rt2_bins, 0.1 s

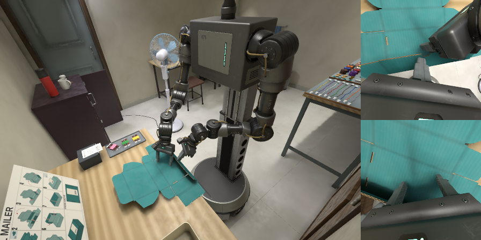R 473 -20 817, 30 19 -94, 53 -85 0, 76. L 399 39 853, 54 -22 -81, -37 -93 0, 0. Base. Camera 690 583 1584, -41 -69 -60, -83 56 -8

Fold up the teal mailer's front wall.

0 128 128 128 128 128 128 79 122 128 129 128 128 128 255 128 128 128
